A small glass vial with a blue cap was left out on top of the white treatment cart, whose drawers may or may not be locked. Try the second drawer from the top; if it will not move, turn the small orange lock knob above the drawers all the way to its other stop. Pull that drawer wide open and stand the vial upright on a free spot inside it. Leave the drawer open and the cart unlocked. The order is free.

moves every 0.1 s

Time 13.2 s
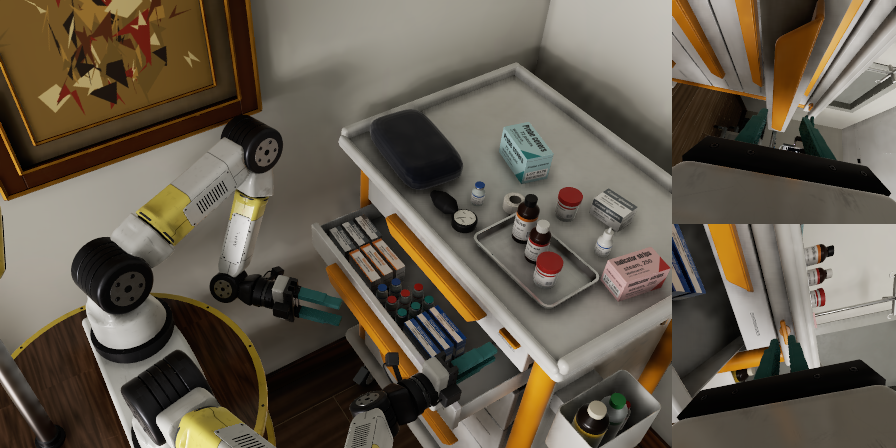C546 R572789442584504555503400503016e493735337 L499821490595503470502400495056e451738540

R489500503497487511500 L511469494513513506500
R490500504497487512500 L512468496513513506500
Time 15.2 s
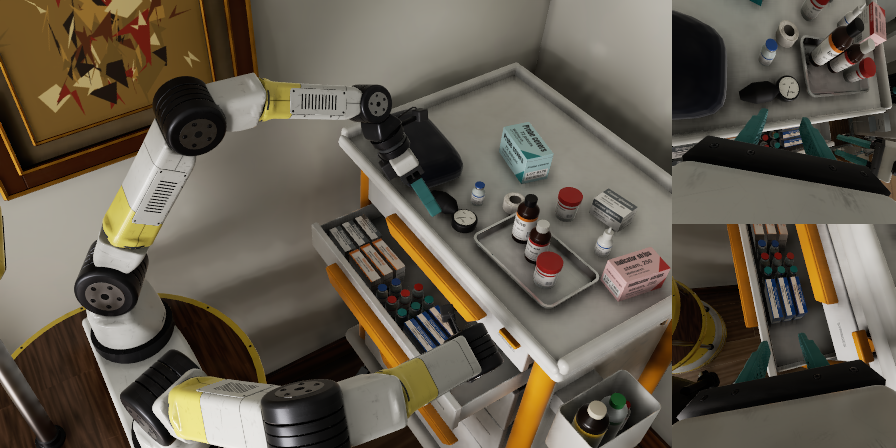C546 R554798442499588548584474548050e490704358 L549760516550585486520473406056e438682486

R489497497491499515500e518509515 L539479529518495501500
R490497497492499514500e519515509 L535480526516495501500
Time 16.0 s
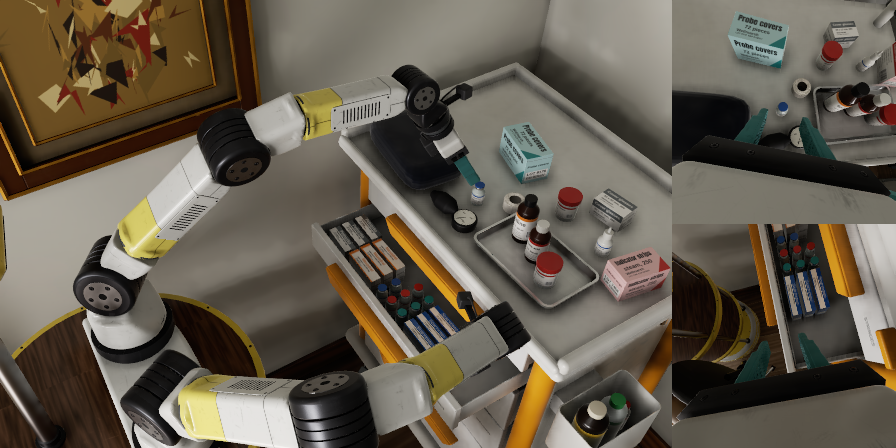C546 R550797440479591536586500551050e498709363 L566751529548587514528500404056e454693481

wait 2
L498499501
hold
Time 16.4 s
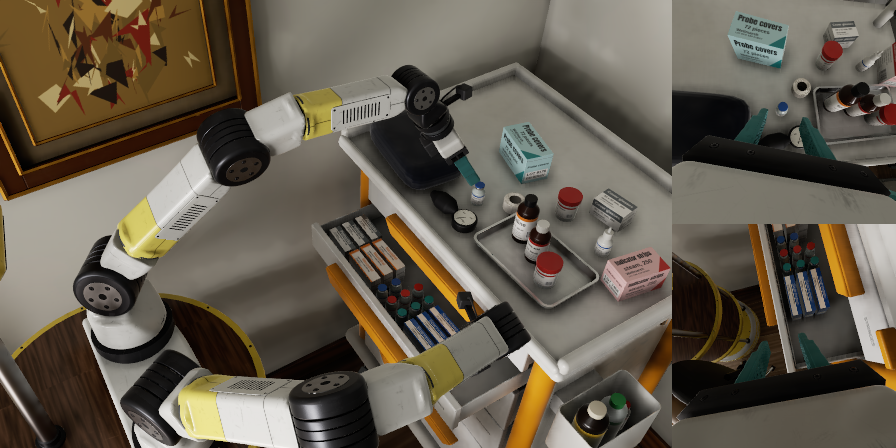C546 R550797440479591536586500551050e498709363 L566751529548587514528500404056e454693481

L498500501
hold
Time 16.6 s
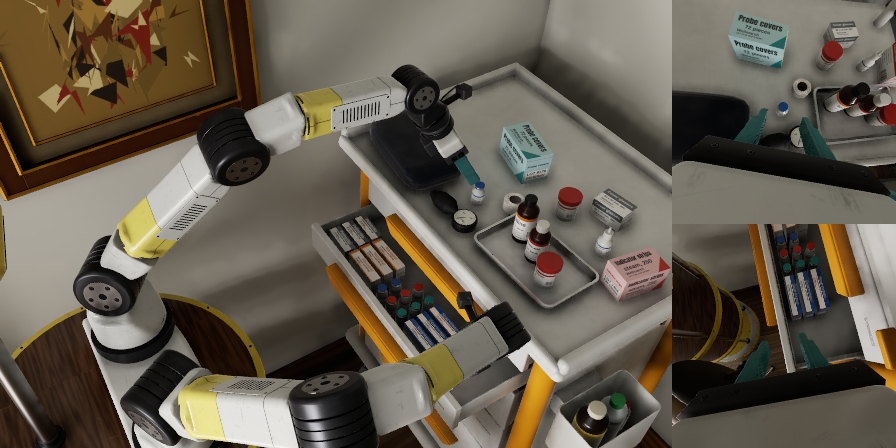C546 R550797440479591536586500551050e498709363 L566751529548587514528500404056e454693481

hold
hold
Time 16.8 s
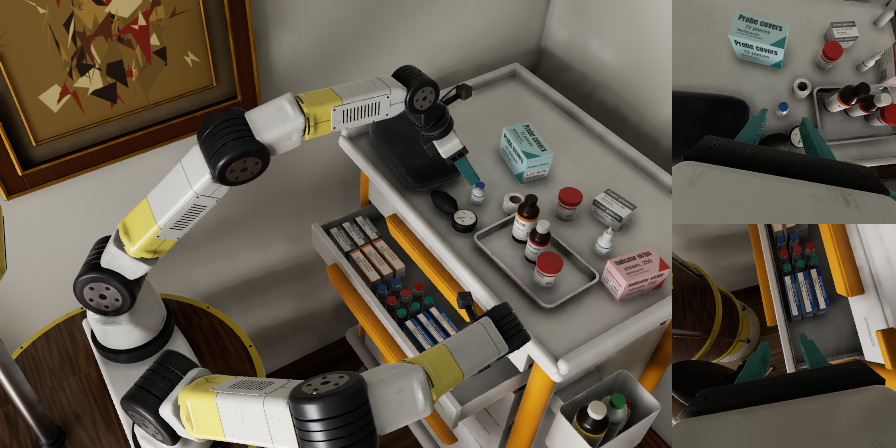C546 R550797440479591536586500551050e498709363 L566751529548587514528500404056e454693481

R498507500 L500504501
R498518500 L503511502
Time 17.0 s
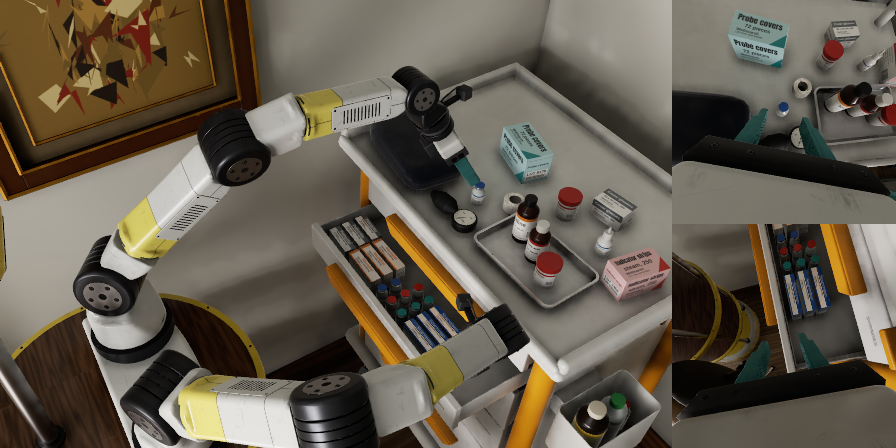C546 R550799440479591536586500551050e498710363 L567752529548587514528500404056e454693481

R499531501e513525492 L508519504
R499538501e516531491 L510523505
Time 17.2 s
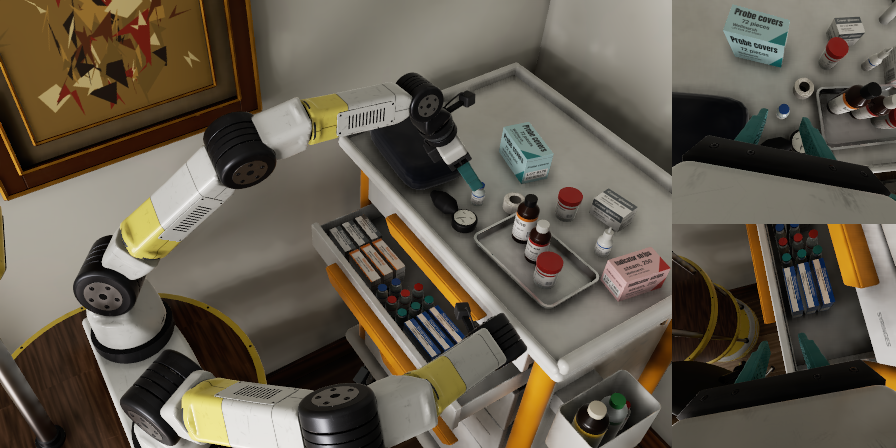C546 R550807440478591536586500551050e501714362 L569757530548587514528500404056e456695481

R499537500e513525495 L510523504
R498530500500501500500 L508519504
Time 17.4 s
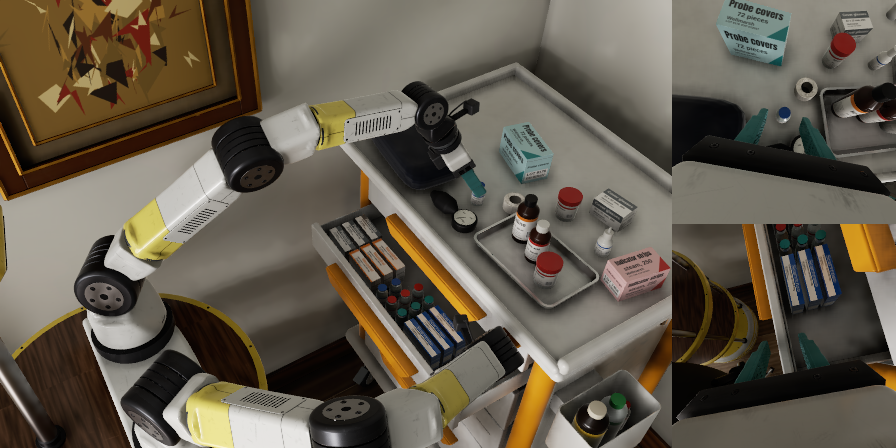C546 R550815440478591536586500551050e503720360 L572762531548587514528500404056e459698482

R498523500e509519497 L506516503
R499518500e508521494 L505513503
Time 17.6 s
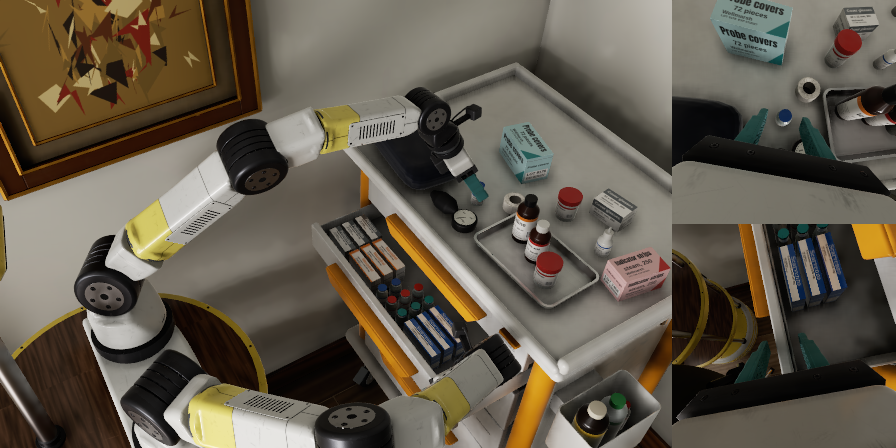C546 R550820440478591536586500551050e505724359 L573766532548587514528500404056e461700483

R499510500e505515496 L505511502
L504509502
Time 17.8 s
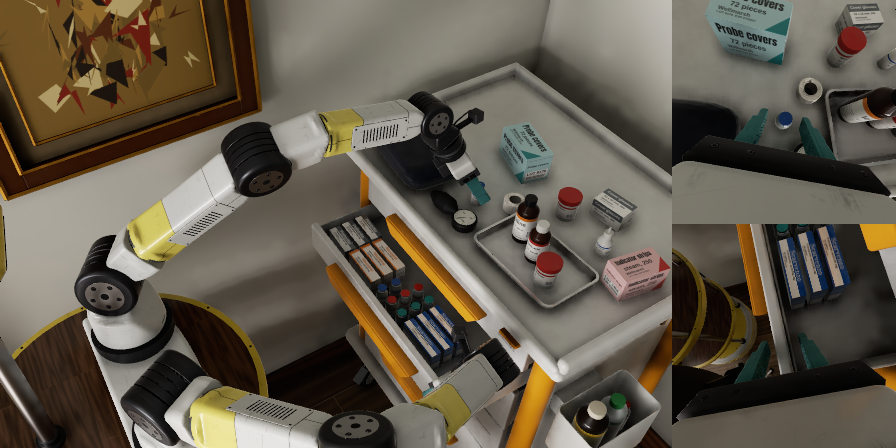C546 R550822440478591536586500551050e506727358 L575768532548587514528500404056e462702484

L502505501
hold
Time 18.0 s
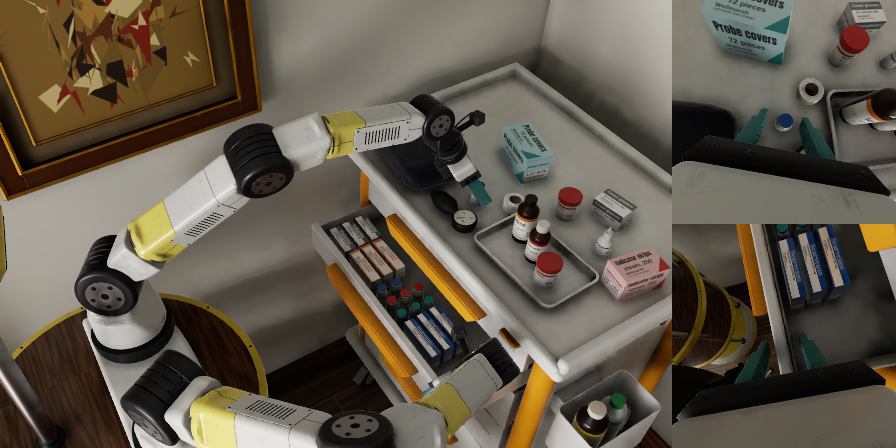C546 R550822440478591536586500551050e506727358 L576769532548587514528500404056e463703484

L498499500
R499499500500500500464 L498499500500500500463
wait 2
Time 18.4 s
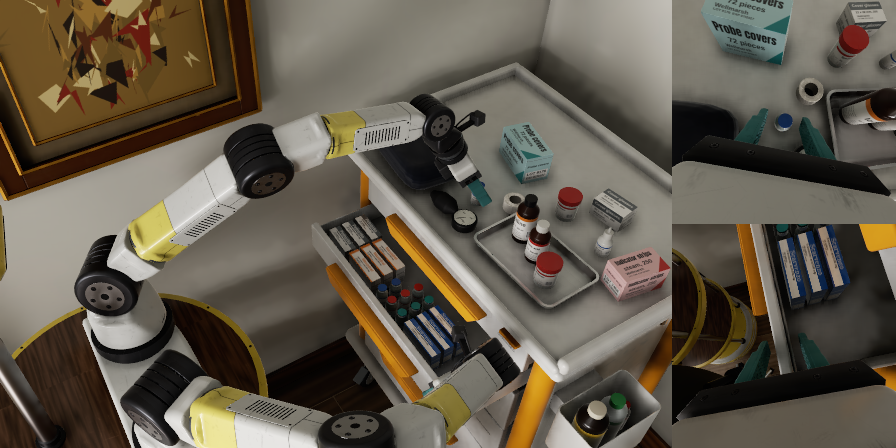C546 R550822440478591536586500551050e506727358 L576769532548587514528500404056e463704484

hold
hold
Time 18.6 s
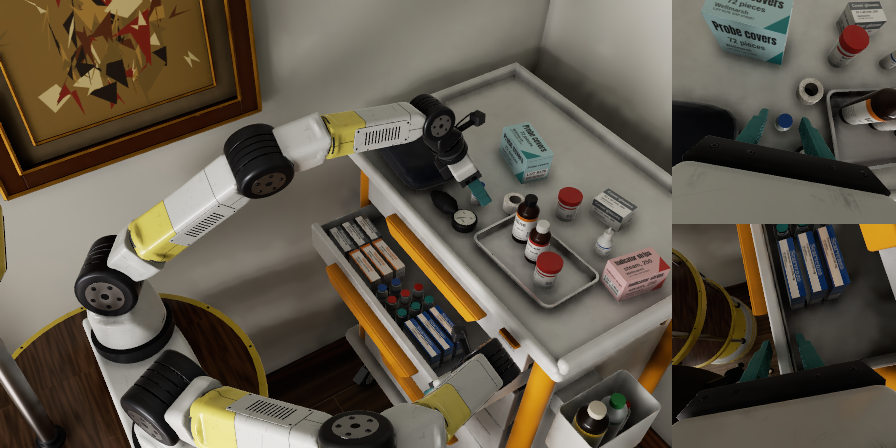C546 R550822440478591536586500551031e506727358 L576769532548587514528500404044e463704484

hold
hold
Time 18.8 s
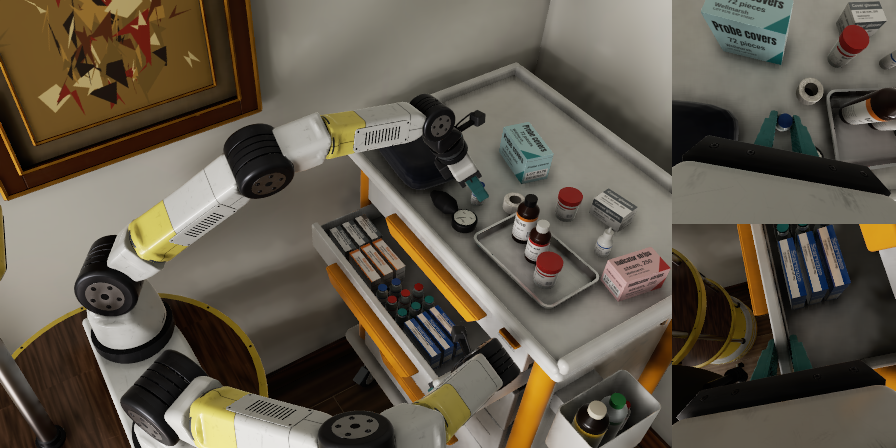C546 R550822440478591536586500551022e506727358 L576769532548587514528500404024e463704484

hold
R498499500500500500491 L498498500
R493499497 L497491500
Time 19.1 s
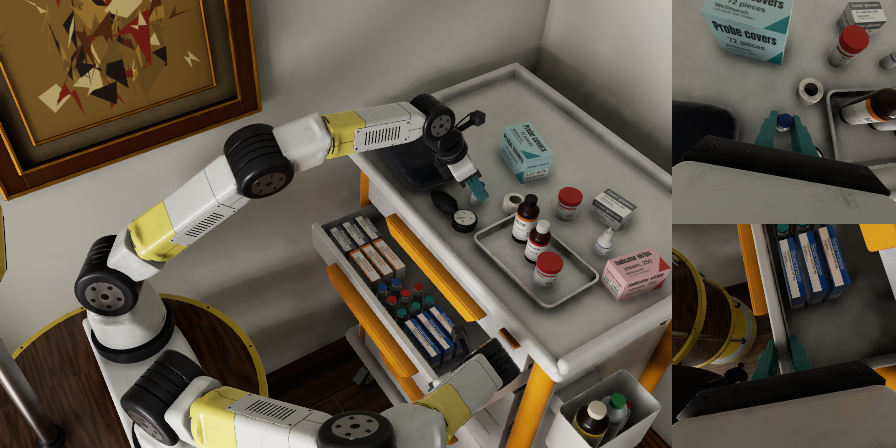C546 R550822440478591536586500551022e506727358 L575769532548587514528500404024e463704484

R485499493 L496483500
R475499487 L491474499
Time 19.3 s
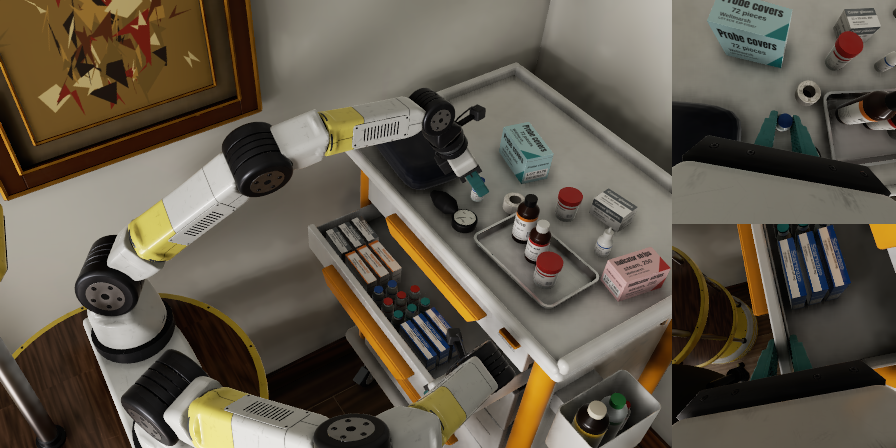C546 R546822438479591536586500551022e504726356 L575765532548587514528500404024e462703484

R467499483 L487470497
R461499479 L487474497
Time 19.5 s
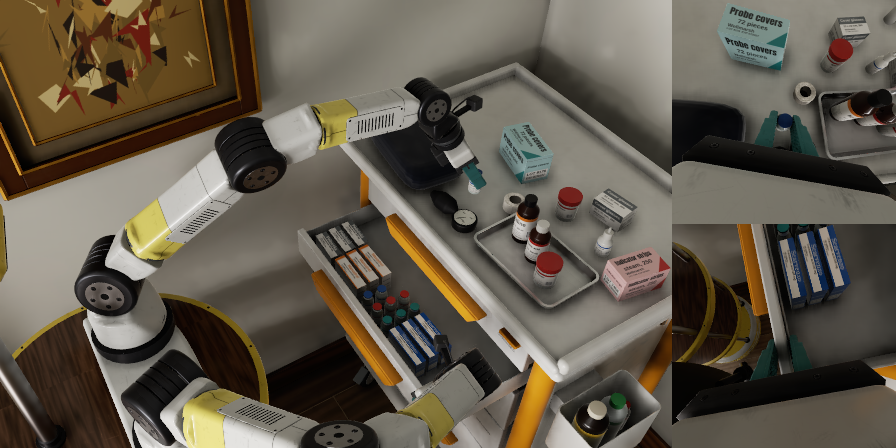C546 R539822434479591536586500551022e500723352 L572758531548587514528500404024e460699483

R458499478 L490482499
R458499478 L495490500
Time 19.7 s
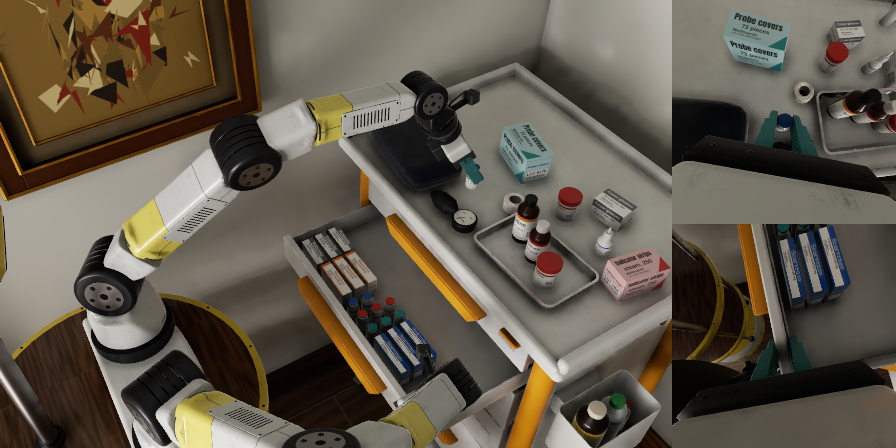C546 R531822429479591536586500551022e494719348 L571755531548587514528500404024e458698483

R458499478 L497497500
R460499479
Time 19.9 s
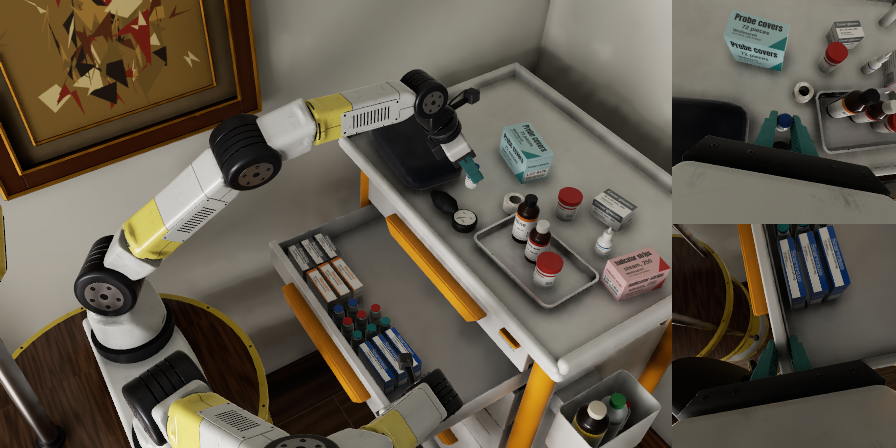C546 R522822424479591536586500551022e488715343 L571755531548587514528500404024e458697483

R464499481
R473499486
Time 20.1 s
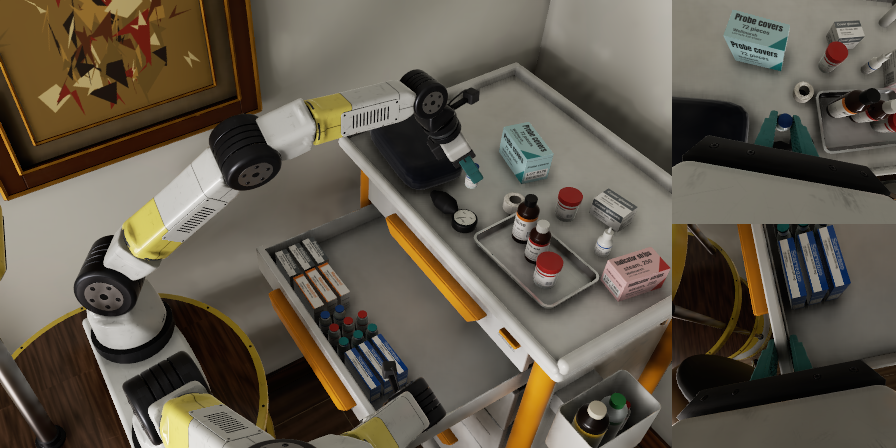C546 R516822420479591536586500551022e482712340 L570755531548587514528500404024e458697483

R482499491
R491499496
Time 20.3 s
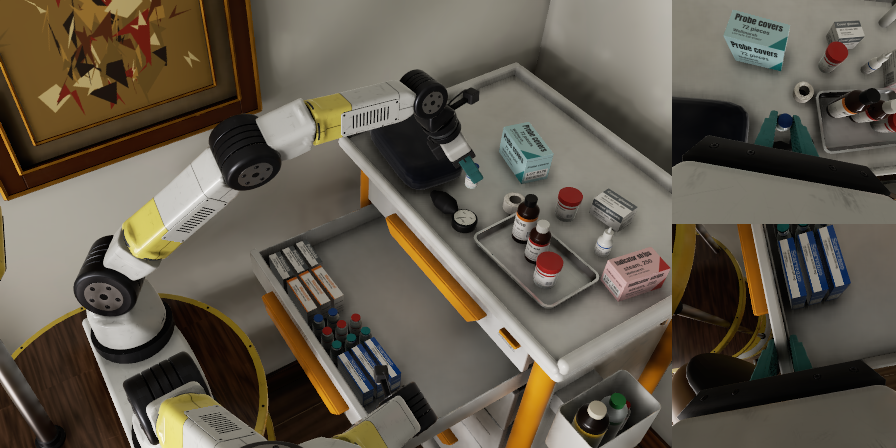C546 R513822418479591536586500551022e479711339 L571755531548587514528500404024e458697483

hold
hold
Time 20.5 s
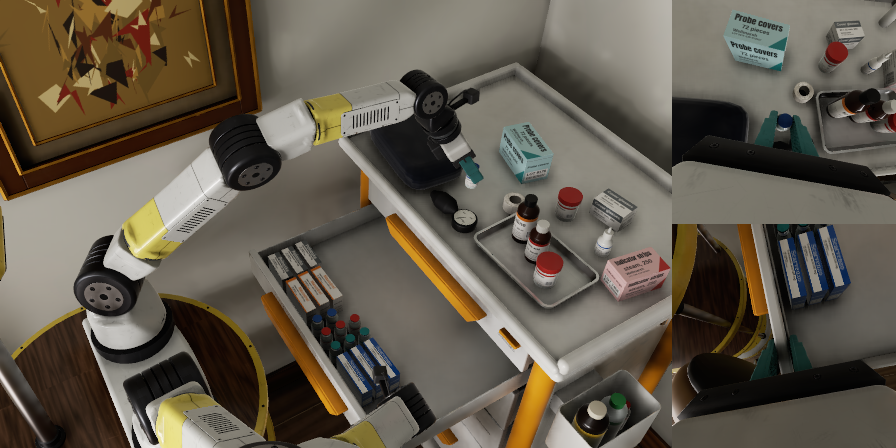C546 R513822418479591536586500551022e478710339 L571755531548587514528500404024e458697483

R498499500500500500533 L491499496
L482498492
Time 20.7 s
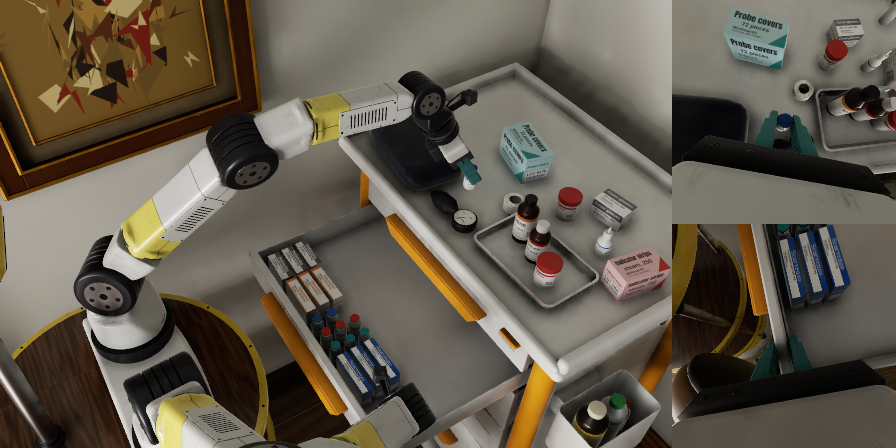C546 R513822418479591536586500551022e478710339 L569755530548587514528500404024e457696482

L470497485
L460498480
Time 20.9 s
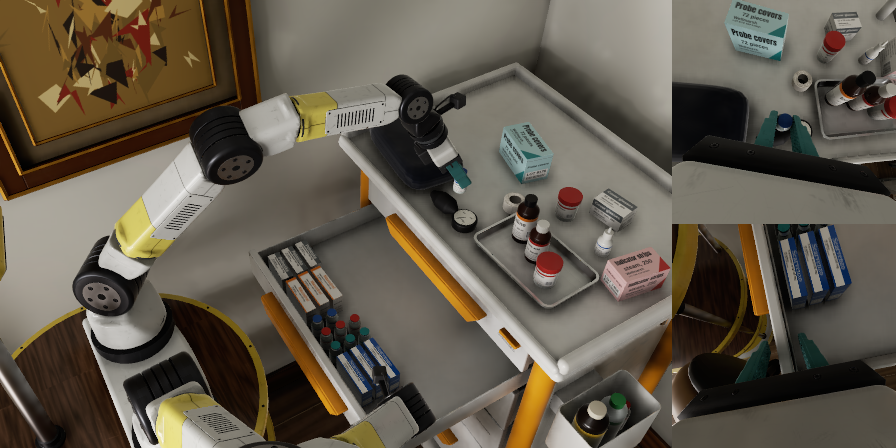C546 R512822418479591536586500551055e478710339 L562755526548586514528500404024e451690479

L453498477
R499498501 L451499476e460473478
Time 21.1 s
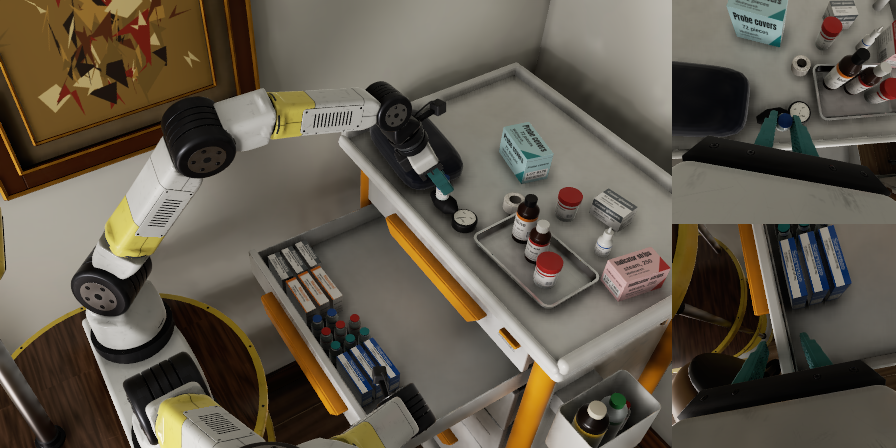C546 R512822418479591536586500551055e478711339 L551754520549586514528500404024e441682475

R499492501 L451502475e464479472
R499484500 L454508476e468484472
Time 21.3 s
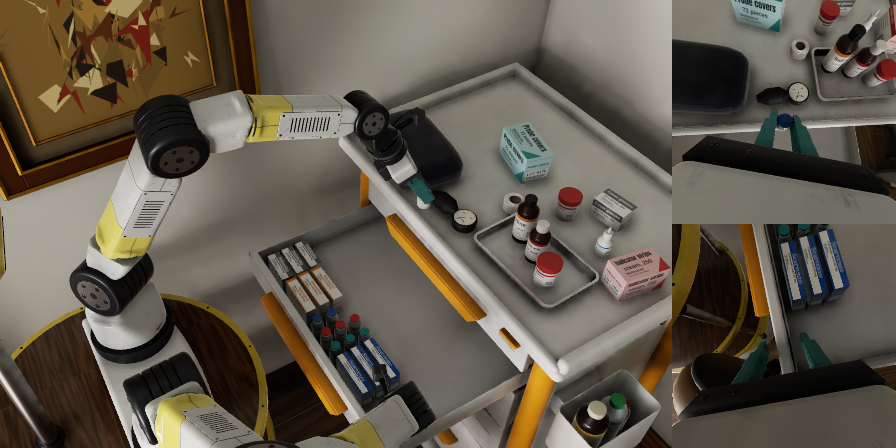C546 R512819418479591536586500551055e478710339 L541755514549586514528500404024e432677469

R500474499 L461523481e478491478
R503466498 L471537487e491497485
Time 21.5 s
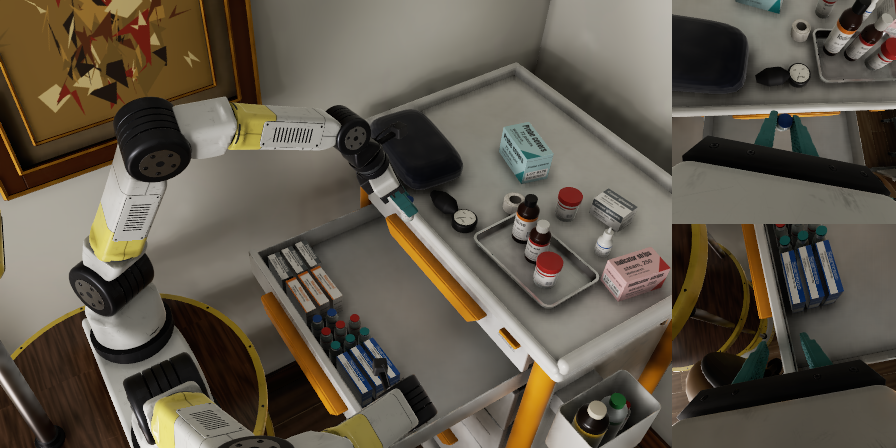C546 R513813418479591536586500551055e475707339 L534762510548586514528500404024e426674464

R509462493 L484546494e506503494
R515461488 L494551498
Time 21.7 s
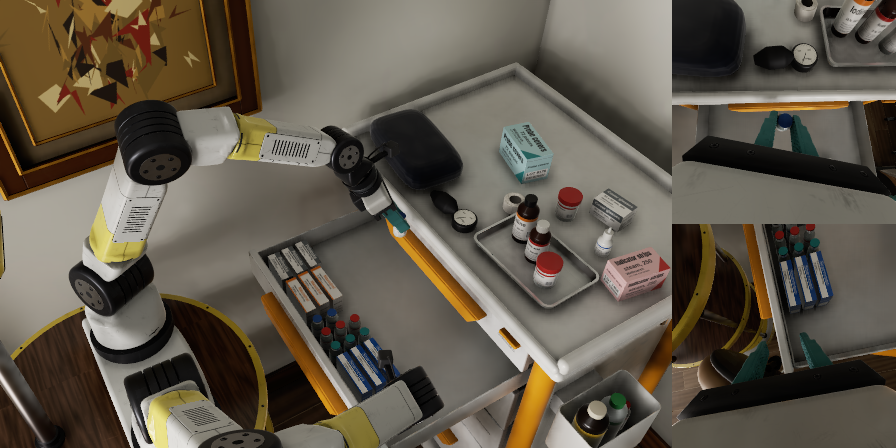C546 R516805416479591536586500551055e471704340 L532772509548587514528500404024e427675462

R517464485 L499553501
R516468486e496500498 L501553501
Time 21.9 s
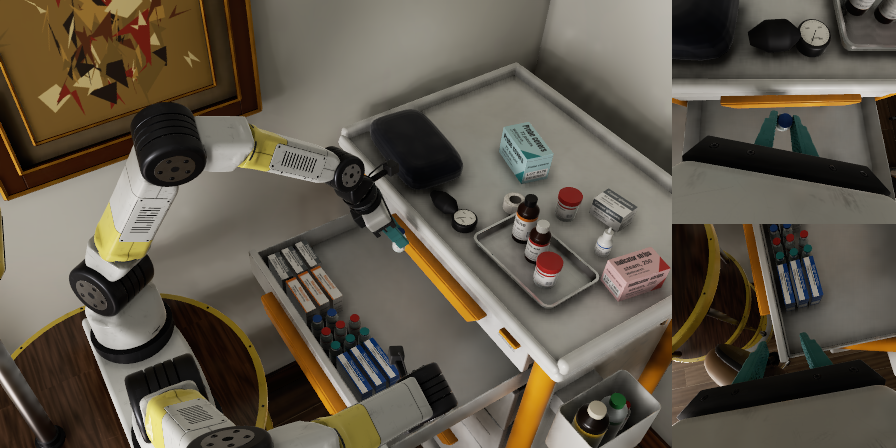C546 R520797413479591536586500551055e469702340 L532785509548587514528500404024e432677464

R512476489e500502498 L501553501
R508485493 L500552502500501499500
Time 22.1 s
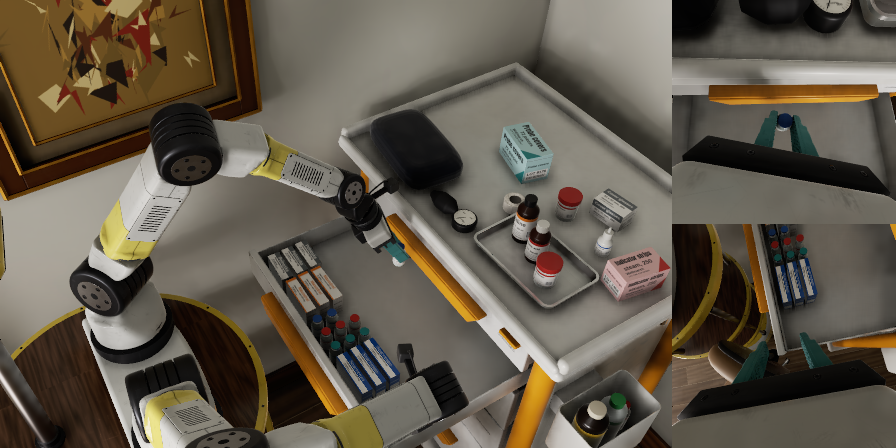C546 R523793410479591536586500551055e468702339 L532797509548587514528500404024e438680467

R503492497 L500552502
L501550501
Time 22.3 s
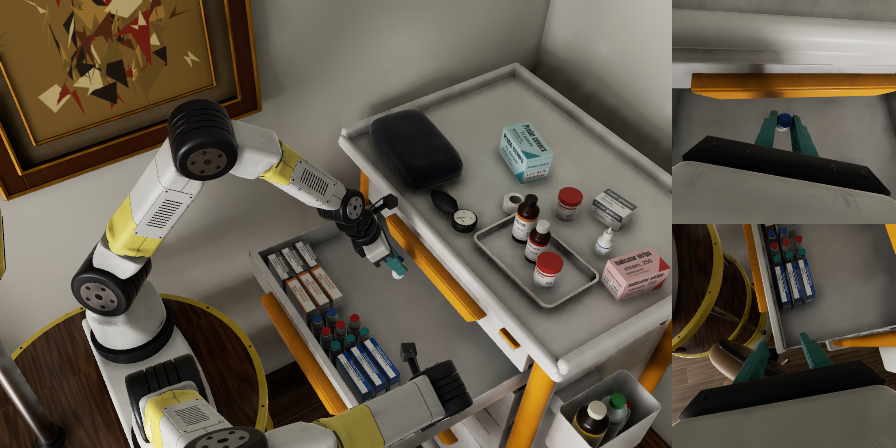C546 R523791410479591536586500551055e468702339 L533808510548587514527500404024e443684474

L501544501500500500500
L501535501
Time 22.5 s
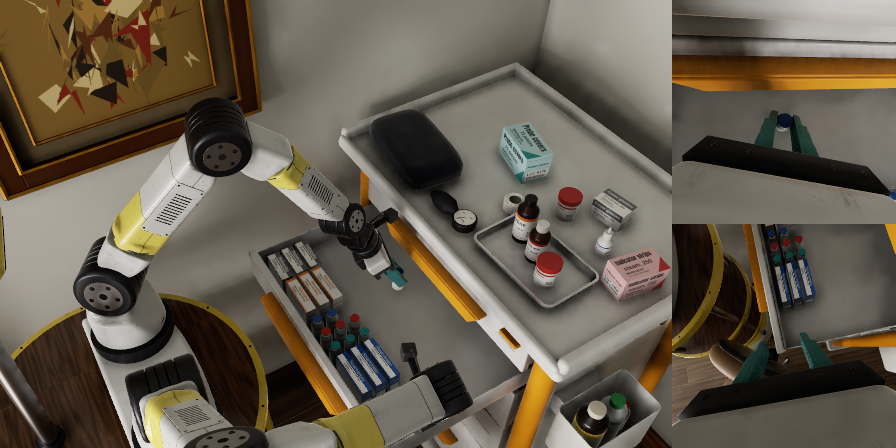C546 R523791410479591536586500551055e468702339 L533818510548587514528501404024e448688481

L500524500
L499515500
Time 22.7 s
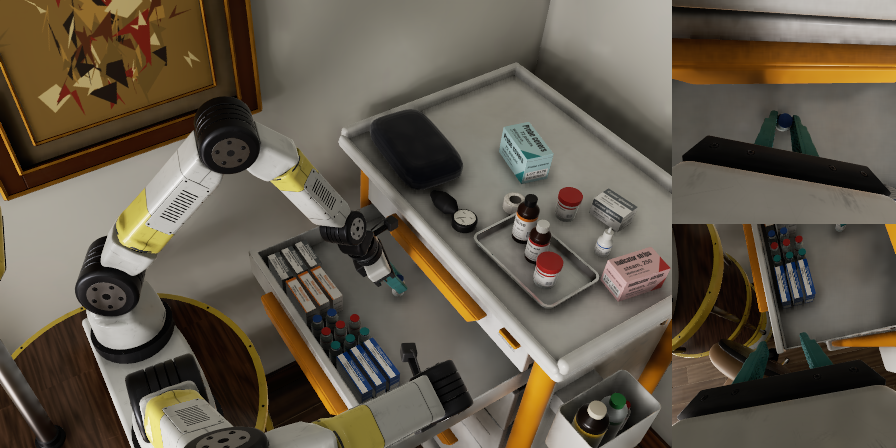C546 R523792410479591536586500551055e468702339 L533823510548587514528500404024e450691487

L499511500
L499510501
